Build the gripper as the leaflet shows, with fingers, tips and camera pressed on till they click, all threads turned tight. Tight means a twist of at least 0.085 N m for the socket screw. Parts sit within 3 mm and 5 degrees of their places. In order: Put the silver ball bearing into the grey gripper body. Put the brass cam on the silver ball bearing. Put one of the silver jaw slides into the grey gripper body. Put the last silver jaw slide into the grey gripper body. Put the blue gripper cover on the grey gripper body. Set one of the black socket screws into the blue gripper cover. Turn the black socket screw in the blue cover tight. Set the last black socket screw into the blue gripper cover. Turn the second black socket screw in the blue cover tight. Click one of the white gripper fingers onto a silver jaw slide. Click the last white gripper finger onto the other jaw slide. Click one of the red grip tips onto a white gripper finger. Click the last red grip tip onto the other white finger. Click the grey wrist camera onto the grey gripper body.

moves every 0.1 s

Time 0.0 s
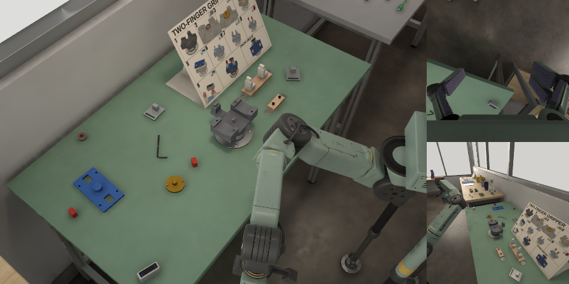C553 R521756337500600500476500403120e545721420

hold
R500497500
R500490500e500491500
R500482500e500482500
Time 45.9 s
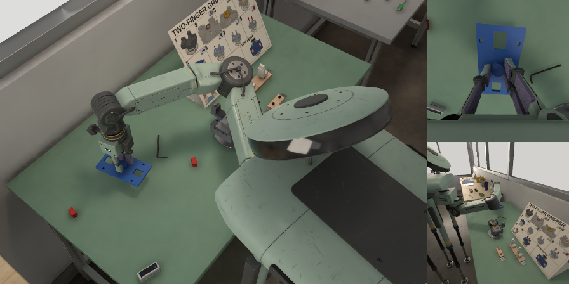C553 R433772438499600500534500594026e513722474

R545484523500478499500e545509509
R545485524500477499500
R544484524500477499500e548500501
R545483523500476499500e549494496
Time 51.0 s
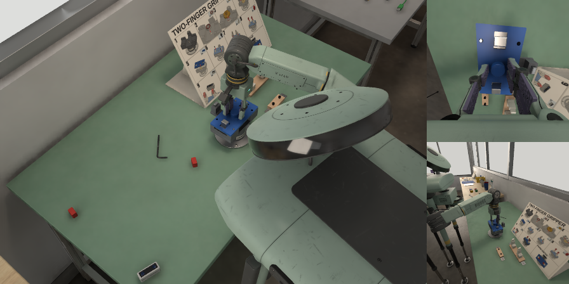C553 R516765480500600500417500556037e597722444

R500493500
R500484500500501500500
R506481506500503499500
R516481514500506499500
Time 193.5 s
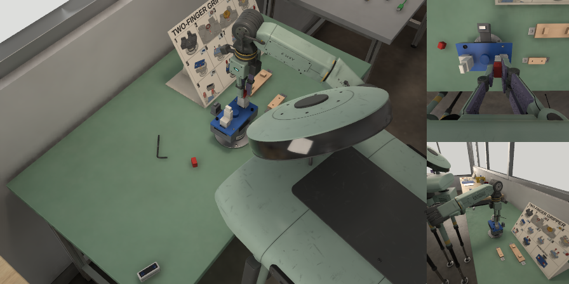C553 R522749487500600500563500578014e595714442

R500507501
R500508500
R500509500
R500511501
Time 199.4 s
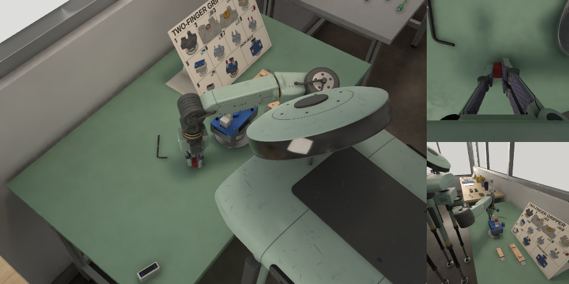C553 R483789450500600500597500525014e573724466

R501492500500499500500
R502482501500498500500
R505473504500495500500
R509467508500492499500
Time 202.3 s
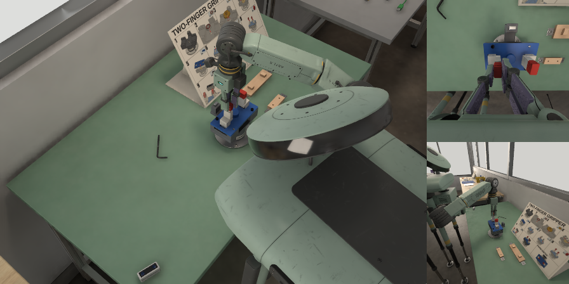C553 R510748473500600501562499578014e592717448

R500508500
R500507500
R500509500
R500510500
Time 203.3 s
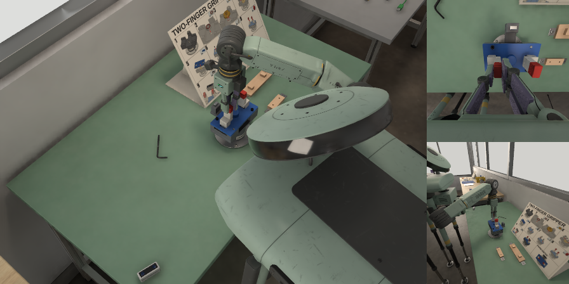C553 R510750473500600501562499578014e592718448

R500501500
R500500500
R500498500
R500497500
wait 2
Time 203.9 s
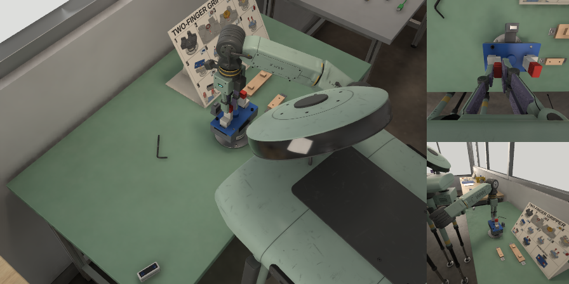C553 R510750473500600500562499578014e592718448

R500499500500500500510
hold
hold
R500499500
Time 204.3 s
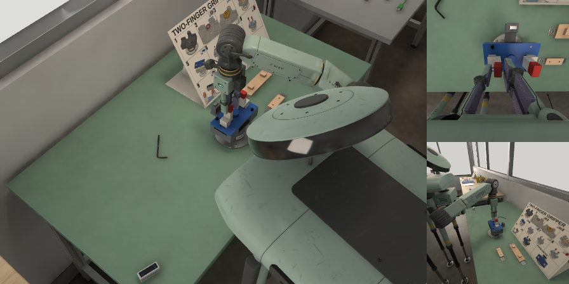C553 R510750473500600500562499578024e592718448

R500492500
R500482500
R499471498
R496466495500498500500
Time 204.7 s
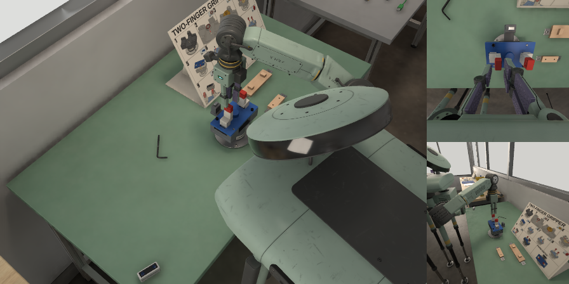C553 R510740473500600500562499579024e590714448

R485479481500495500500e487491508
R474496467500492500512e484496513
R469509460500490500500
R470515459499489500500
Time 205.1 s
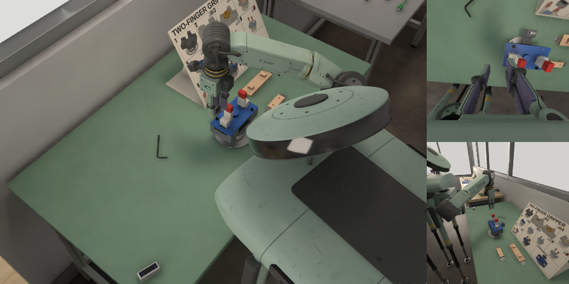C553 R499739459500600501551499586035e584711452

R471518458499487500500
R472518458499486500500
R473519456499485500500
R475518457499485501500
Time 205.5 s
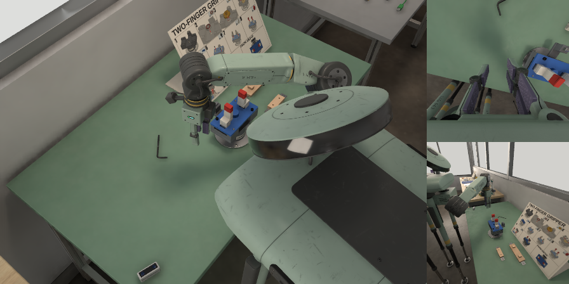C553 R487747440501600501532499595036e574708457

R475519456499483501500e464501520
R475519456499483501500e455506525
R477518457499483500500e448509525
R477518454499483500500e442508522
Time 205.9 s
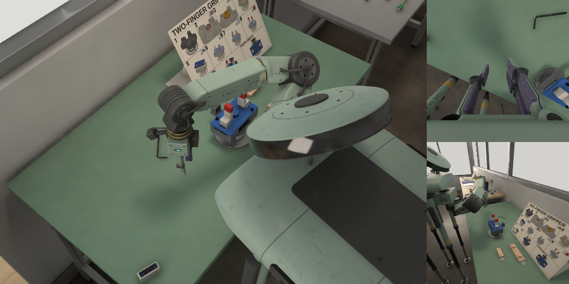C553 R478754423501600501510499600036e555708467

R479518455499483501500e439510517
R479518453499483501500e434508512
R480518454500483500500e430509507
R481519453500483500500e428509499
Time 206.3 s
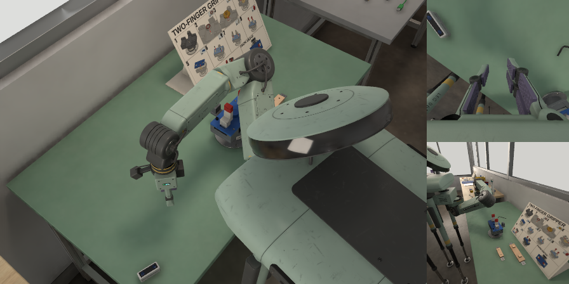C553 R468762401501600501481499598036e525711472

R483518453499484501500e431512493
R484518452499485501500e431512487
R484518452499486500500e434508479
R484518452499487500500e434513474
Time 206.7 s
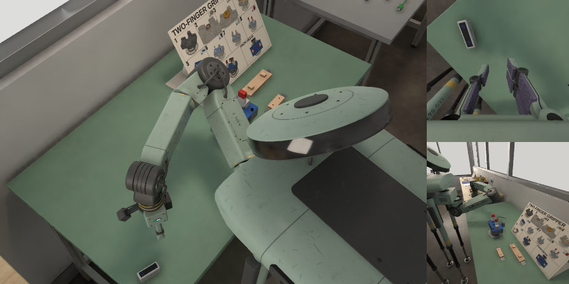C553 R461769383501600501462500592036e495715466

R486519454499488501500e442513471
R488522455499489501500e451507468
R490523463499492501500e463505471
R493524472499494501500
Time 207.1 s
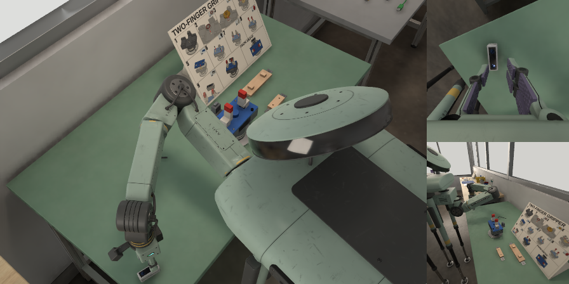C553 R456780362501600501447500585036e473718452

R496521484499496501500
R498516494
R499509499
hold
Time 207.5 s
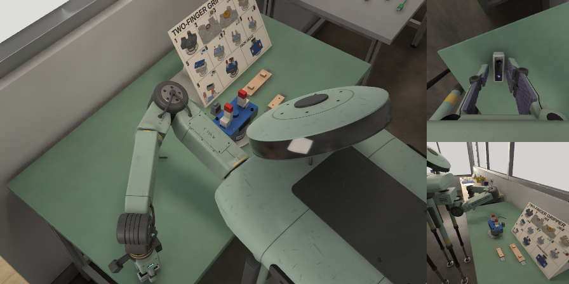C553 R455786360500600500445500583036e468720449

hold
R500499501500500500500
R500500500
R500503500
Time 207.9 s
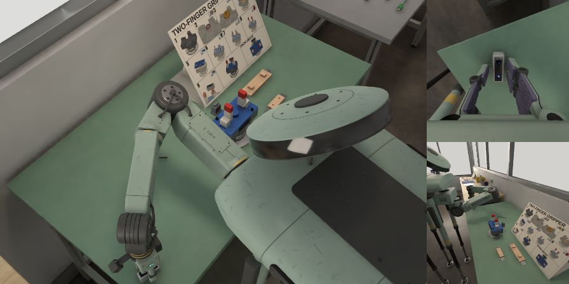C553 R455786360500600500445500583036e468720449

R500505501
R500505501
R499504500
hold
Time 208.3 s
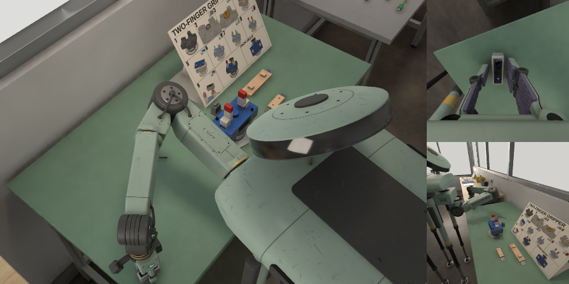C553 R455788360500600500445500583036e468721449

R500501500
R501500501500500500473
hold
R500500500
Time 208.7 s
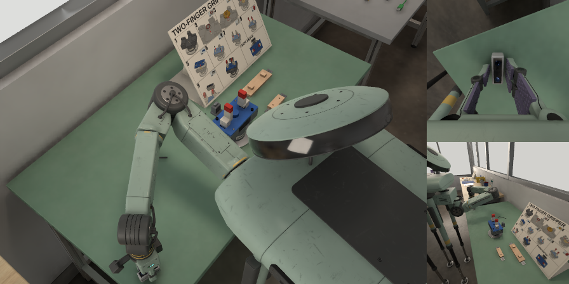C553 R455788360500600500445500583032e468721449

hold
hold
hold
hold
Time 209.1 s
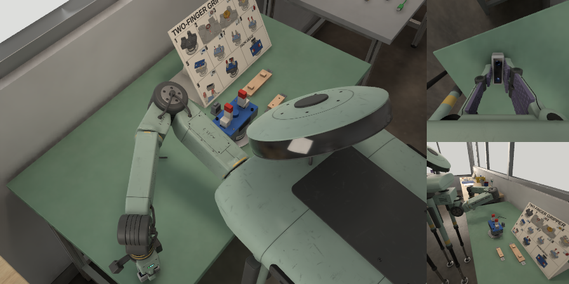C553 R455788360500600500445500583022e468721449

hold
hold
hold
R500492504
R501484510
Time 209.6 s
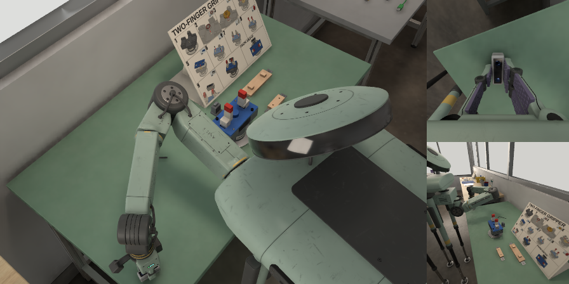C553 R455788360500600500445500583022e469721450

R503480522500499500500
R505481536500498500500
R507484546500497500500
R509487551500497499500
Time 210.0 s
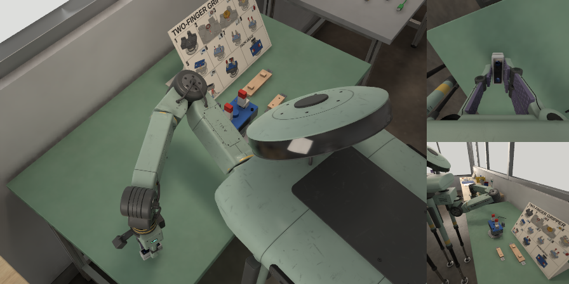C553 R457778375499600499442500582022e483722462

R510489553501497499500e550518534
R511489554501497499500e551521529
R512489553501496499500e557510523
R513489553501496500500e566498517
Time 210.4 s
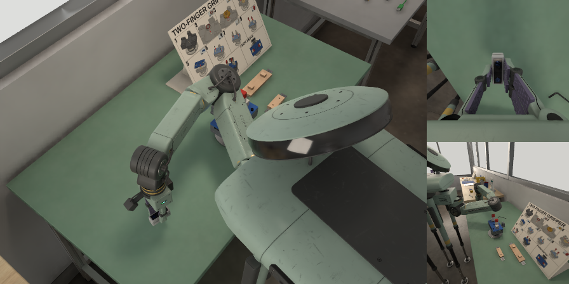C553 R462773398500600499438501579022e507729475

R514489553501496500500e570491510
R514489552501496499500e567490504
R515489553501496499500e566492499
R517489553501495500500e562493493
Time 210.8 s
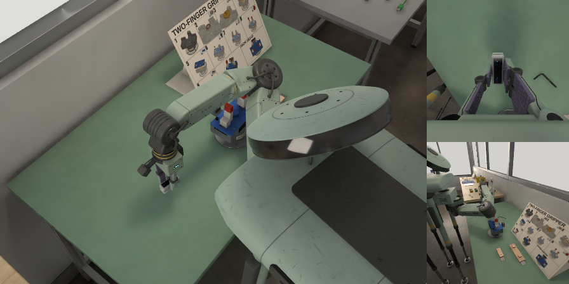C553 R468769421500600499434501575022e537726477

R518489552501495500500e558490488
R518489552501496500500e552490485
R519489551501496500500e547489482
R520489551501496500500e540494483
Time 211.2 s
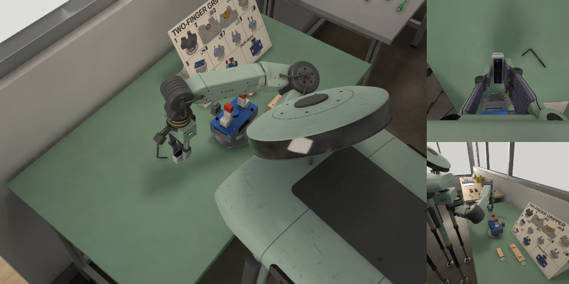C553 R477764444500600499429500570022e561723471

R521489549501496499500e532492483
R522489550501496499500e527495485
R522489549501497500500e524494485
R523490549501497500500e521493485
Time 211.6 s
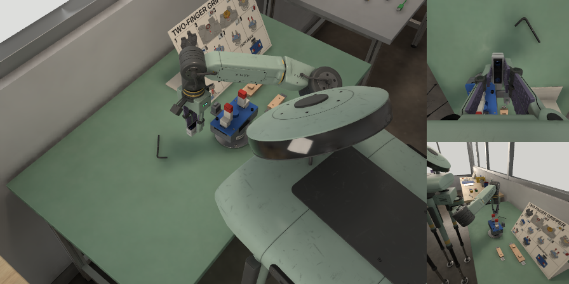C553 R486759465500600499425500566022e574721464

R525493550501497500500e516499489
R525497548501497500500e514499490
R523500542501498499500e510493490
R520503536501498499500e507496493
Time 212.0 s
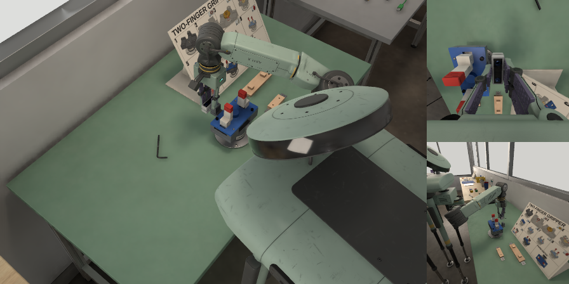C553 R497757486500600499422500563022e580719459

R512508523
R506512512
R501508504
hold
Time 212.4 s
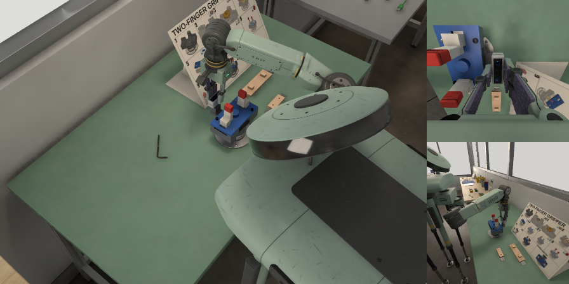C553 R501761492500600500421500562022e582721459

hold
R500501500
hold
hold
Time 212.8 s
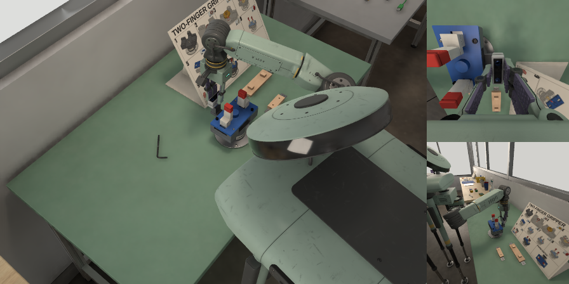C553 R501761492500600500421500562022e582721459

hold
R500502499
R501505499
R501506500
R500505500
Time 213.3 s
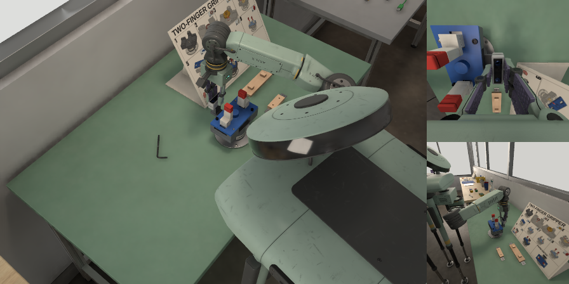C553 R501762492500600500421500562022e582722459

R500506500499500500500
R500506500
R500505500
R500505500
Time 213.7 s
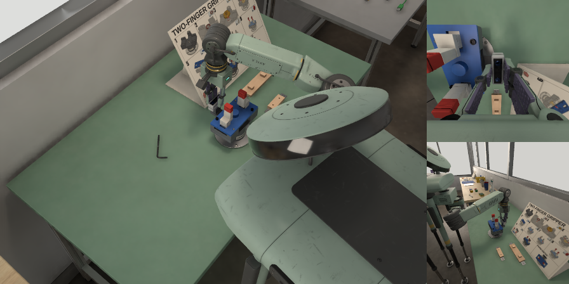C553 R501765492500600500421500562022e583723459

R500507500
R500510500
R500512500
R500513500
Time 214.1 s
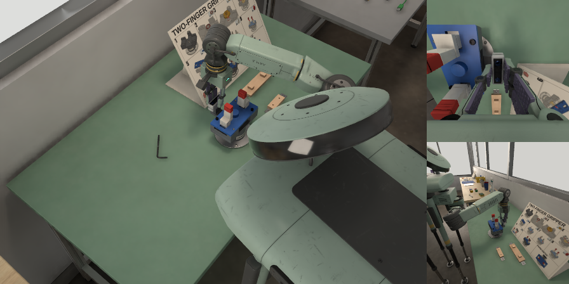C553 R501765492500600500421500562022e583724459

R500511500
R500510500
R500508500
R500506500
R500503500
R500501500
R500499500
R500498500
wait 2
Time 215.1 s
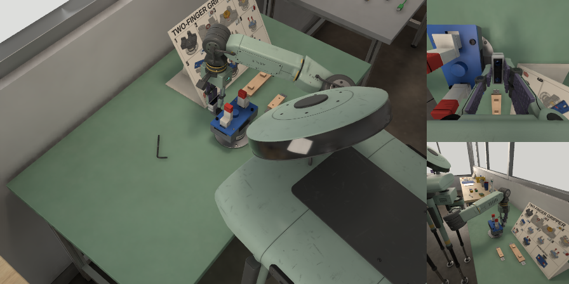C553 R501765492500600500421500562022e583724459

R500499500500500500510
R500500500500500500509
hold
R500499500
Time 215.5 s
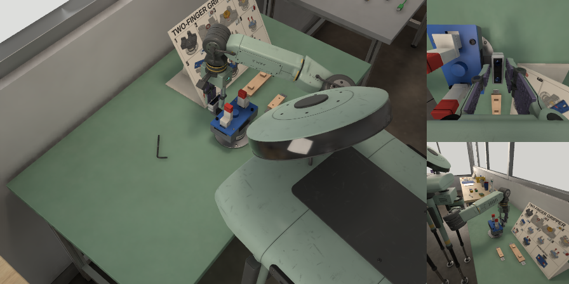C553 R501765492500600500421500562031e583724459

R500492499
R501482499
R504472499
R509464499500500500540
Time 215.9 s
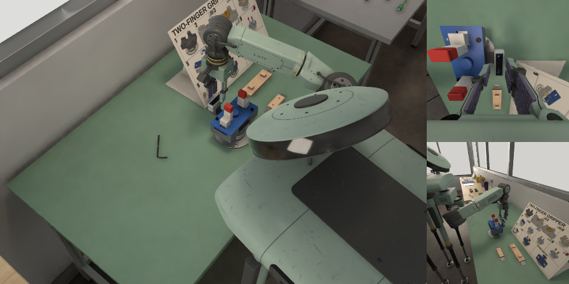C553 R502757492500600500421500562031e582720458

R517460498500500500540
R526461497500500500540
R537471495500500500540e519489478
R546481494499500499540e527489469
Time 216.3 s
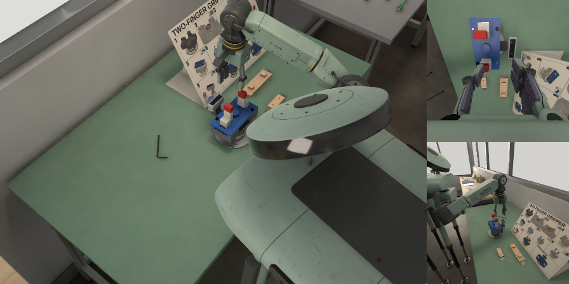C553 R515740490499600500421499562059e587714451

R550489493499500499540e528492465
R552492493500500500540e529498464
R550494493500500500540e526502466
R548495494499500499539e522504470
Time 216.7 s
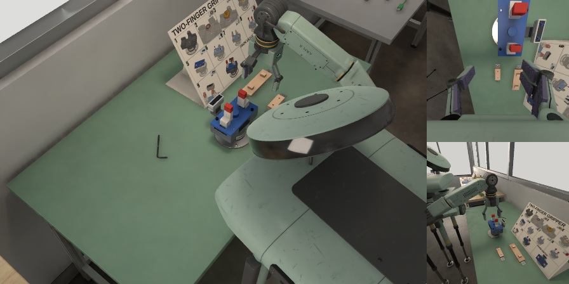C553 R538737487499600500421499562094e600713436

R544496494e517502472
R537497495e514500474
R526499496
R516501498
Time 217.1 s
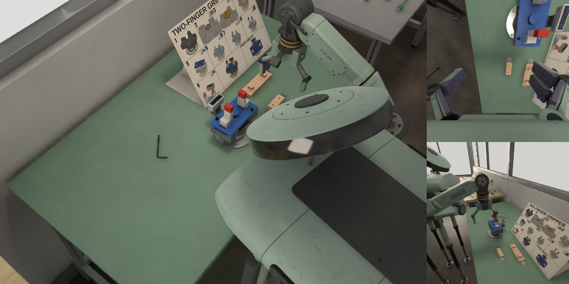C553 R552736485500600500421500562120e606714425

R508502499
R503501500
hold
hold
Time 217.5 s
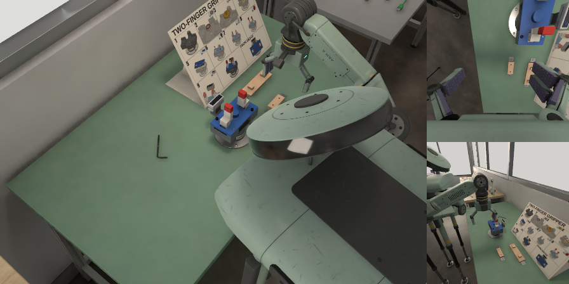C553 R553736485500600499421500562120e607715424

hold
hold
hold
hold
